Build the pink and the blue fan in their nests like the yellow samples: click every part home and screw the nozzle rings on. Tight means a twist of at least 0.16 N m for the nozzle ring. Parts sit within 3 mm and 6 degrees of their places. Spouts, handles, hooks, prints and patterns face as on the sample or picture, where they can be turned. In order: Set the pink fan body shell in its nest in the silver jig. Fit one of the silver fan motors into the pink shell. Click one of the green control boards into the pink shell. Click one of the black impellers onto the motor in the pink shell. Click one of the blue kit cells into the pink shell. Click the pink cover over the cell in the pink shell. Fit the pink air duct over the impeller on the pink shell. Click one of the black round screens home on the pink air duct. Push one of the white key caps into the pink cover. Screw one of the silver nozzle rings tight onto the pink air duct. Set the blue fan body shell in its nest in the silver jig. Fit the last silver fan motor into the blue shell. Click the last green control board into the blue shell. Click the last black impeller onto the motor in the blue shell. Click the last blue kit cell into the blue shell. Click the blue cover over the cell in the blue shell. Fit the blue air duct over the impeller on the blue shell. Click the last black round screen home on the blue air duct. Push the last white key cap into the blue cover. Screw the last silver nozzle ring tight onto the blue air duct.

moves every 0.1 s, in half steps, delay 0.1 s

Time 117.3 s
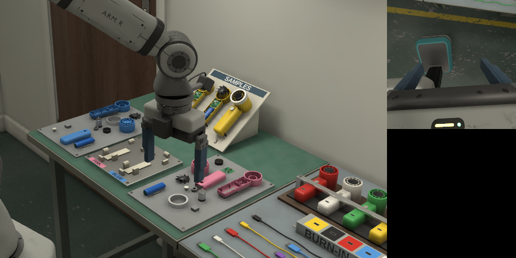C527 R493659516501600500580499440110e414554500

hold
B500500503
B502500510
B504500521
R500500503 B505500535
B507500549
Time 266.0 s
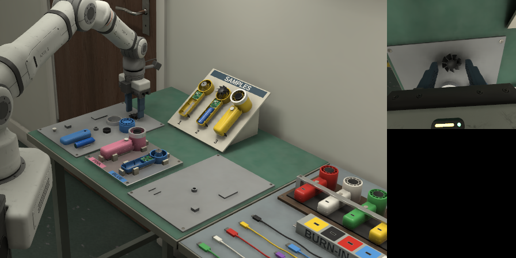C527 R457734733500600500567500426052e424626660

R500506497
R500502500
hold
R500500500
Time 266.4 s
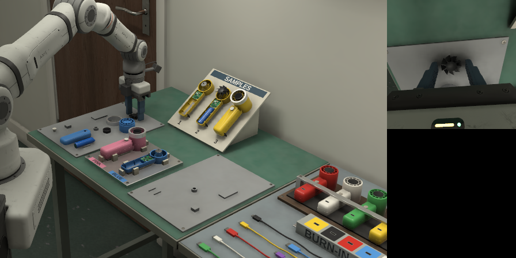C527 R457736732500600500567500426052e425627661

R498500499500500500483
hold
R500500500
hold
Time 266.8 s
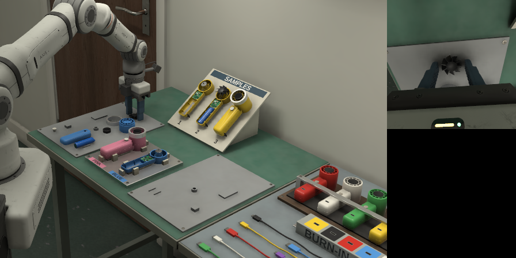C527 R456736732500600500567500426045e424627661

hold
hold
R500500500500500500496
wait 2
R500484500
R501470496
R504458483500502500500
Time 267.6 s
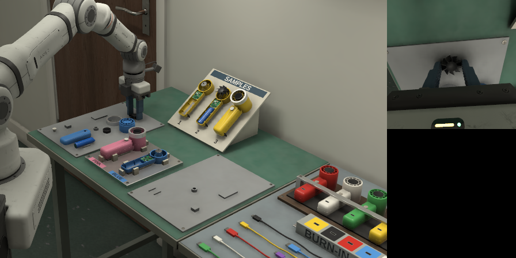C527 R457735733500600500567500426039e424627661

R511456466500504500500
R520456440500506500500
R526460418500508500500
R530466404500510500500
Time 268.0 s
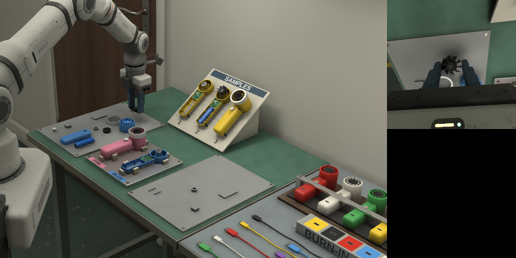C527 R458727728501600500565500424039e425615656

R533472401500512500500
R533476401500512500500
R532478398498510499500
R532484398497510500500
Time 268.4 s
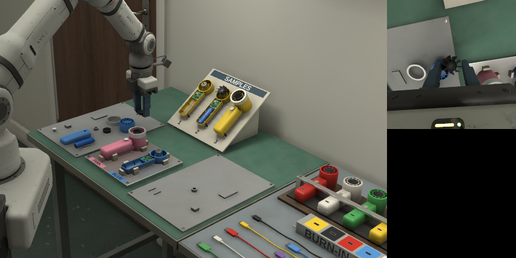C527 R464721708501600501559501420039e429600645

R532488398499510502500
R532492398500512500500
R533494396498512499500
R532500398498510499500
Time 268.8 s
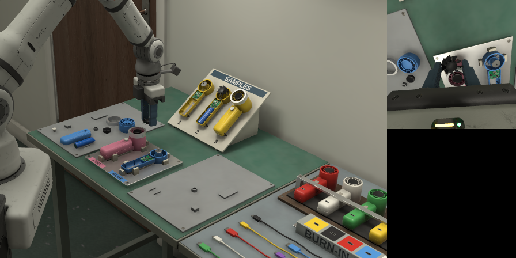C527 R472717683500600501552501415039e433590633

R532508405500510500500
R525518422500508500500
R517522444497506500500
R509522470
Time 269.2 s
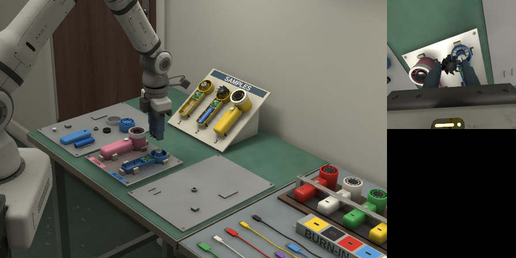C527 R478719664501600501546501411039e438586624

R505516489500502500500
R501510498
hold
R500500500
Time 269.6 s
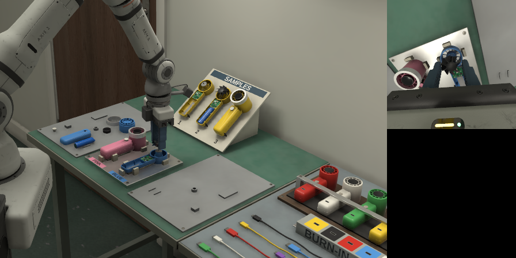C527 R480722659500600501544500410039e441587623

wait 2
R500506500
R500512500
R500516500
R500514500
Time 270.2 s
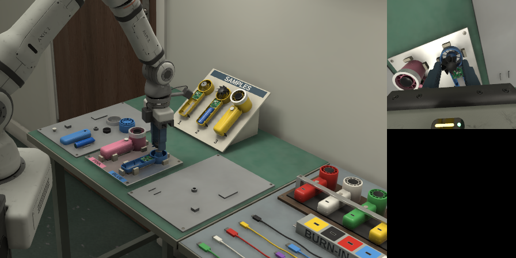C527 R480724659500600501544500410039e441588624

R500510500
R500506500
R500504500
hold
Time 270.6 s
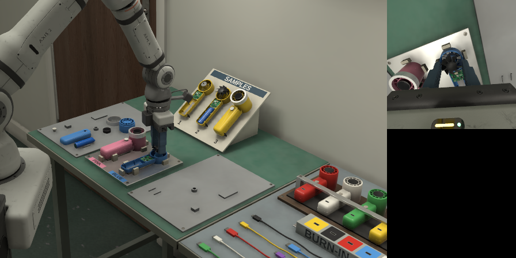C527 R480726659500600501544500410039e442590625

hold
R500502500500500500510
hold
hold
hold
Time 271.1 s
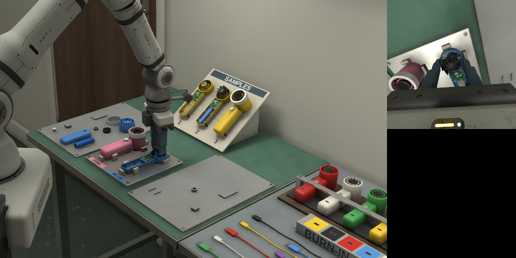C527 R480726659500600501544500410044e442590625

R500498500
hold
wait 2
R500486500
R500476500
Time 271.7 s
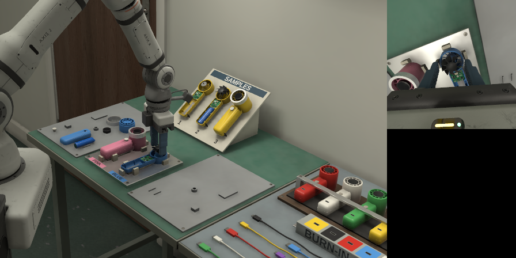C527 R480726660500600501544500410049e442590625

R500478500
R500490500
hold
hold
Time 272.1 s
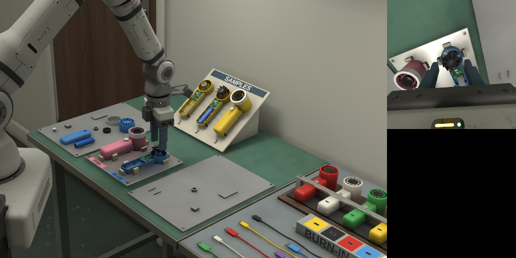C527 R480723660500600501544500410049e441588624

R501498498500500500460
R501500498500500500460
R500500500500500500460
R498500499500500500460
R500500500500500500461
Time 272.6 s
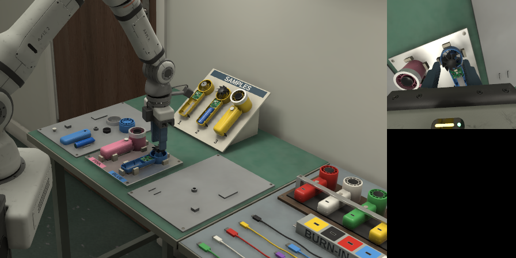C527 R480723659500600501544500410038e441588623

R500500500
hold
hold
hold
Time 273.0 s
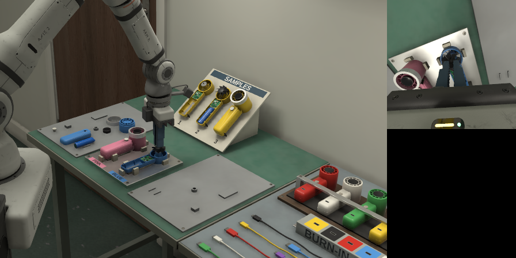C527 R480723660500600501544500410007e441588624

hold
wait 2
R500504500
R500510500
R500514500
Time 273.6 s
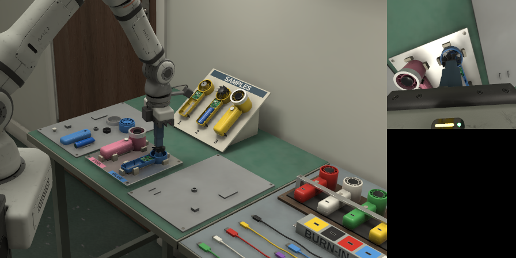C527 R480723660500600501544500410000e441588624

R500516500
R501522498
R501528498
R500528500
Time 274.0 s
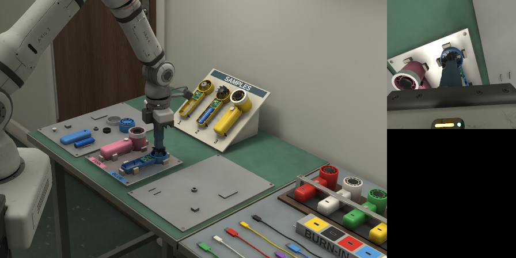C527 R480724660501600501544500410000e442589624

hold
hold
R498508499
R497488500
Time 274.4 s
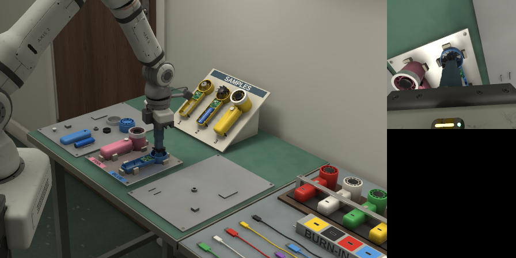C527 R480724660501600501544501410000e442589624

R484472506500498500500
R464460514500496500531
R438466523500492500500
R419478532500490500500
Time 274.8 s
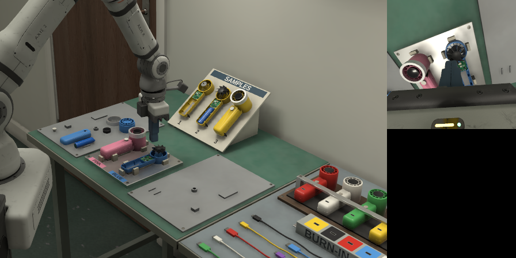C527 R475719662501600501546500411004e438585623

R406488537500490500500
R403494537500490500500
R405504539500488500500
R405508539500488500500
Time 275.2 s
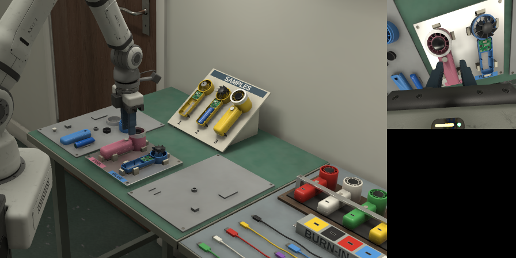C527 R457717668501600501552500414031e426580627

R403514537499490502500
R406518537499490502500
R412526536500490500500
R418532533502490501500
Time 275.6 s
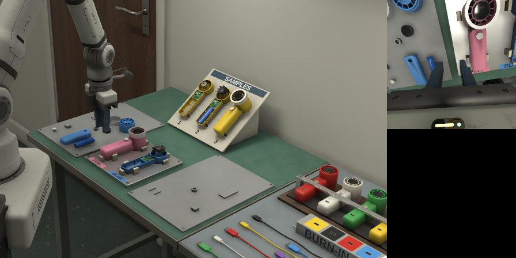C527 R435720678501600500559499420031e416581634

R437536524502492501500
R457534516
R477526508
R491518503
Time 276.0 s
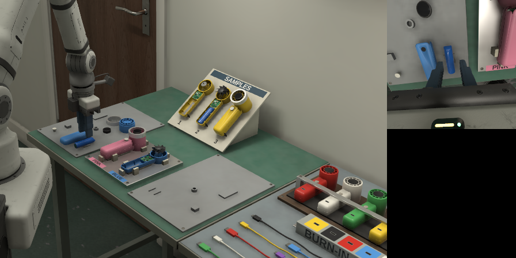C527 R423727682501600500563500422031e409585642

R499510502500498500500
hold
R500498500
hold
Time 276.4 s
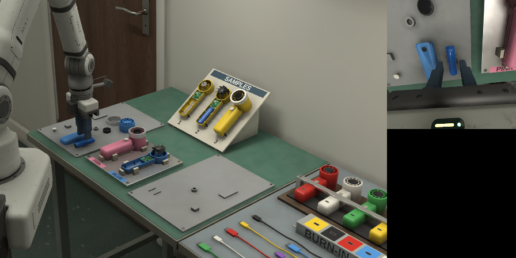C527 R422729683501600500564500423031e409587644

hold
hold
R501510498500496500500
R501520498500492500500
R501526498
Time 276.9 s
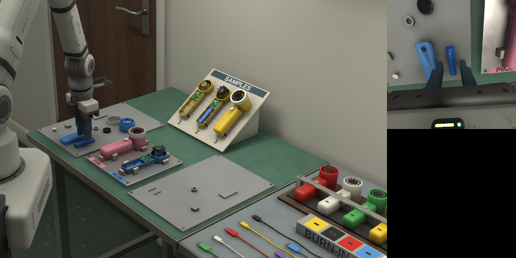C527 R422730683501600500565500424031e409587644

R501522498
R500514500500498500500
R500508500
hold
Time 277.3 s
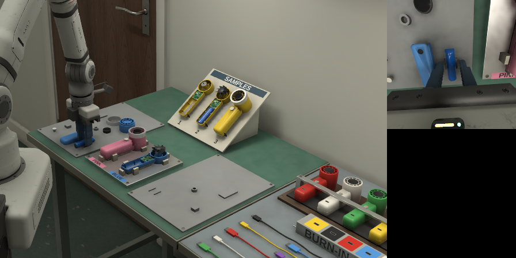C527 R423734683501600500567500425031e410591646

hold
R500498500502500501483
hold
hold
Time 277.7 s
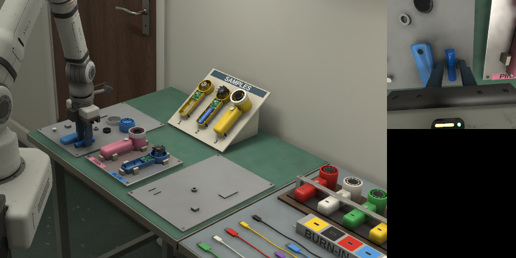C527 R422734683500600501567500426031e410591647

hold
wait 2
R498500499500500500495
hold
hold
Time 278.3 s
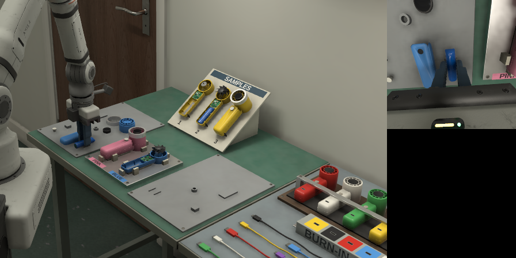C527 R422734683500600501567500426018e410591647

hold
R500492500
R501480498
R506464495
R515454486
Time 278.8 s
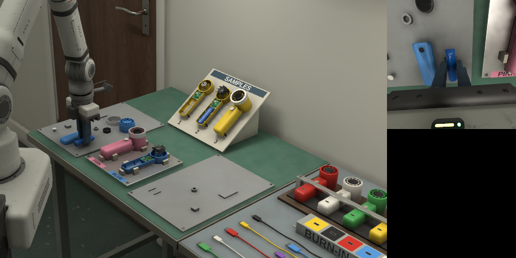C527 R422733683500600501567500426018e410589645

R537450465
R559452446
R574462432498502499500
R580476427498502499500
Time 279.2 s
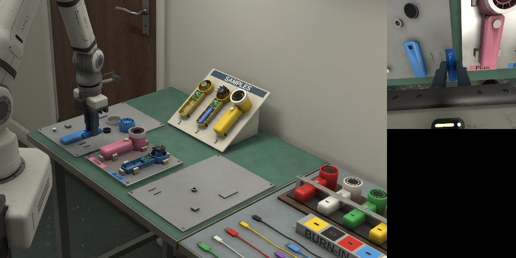C527 R432722674500600501567501426018e413581636

R583490423
R584498422
R585506423
R580514427
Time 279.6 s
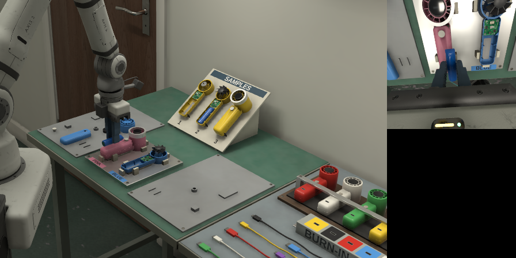C527 R449720658500600501566500425018e423578626

R565522438
R549526454
R529522472
R514516488
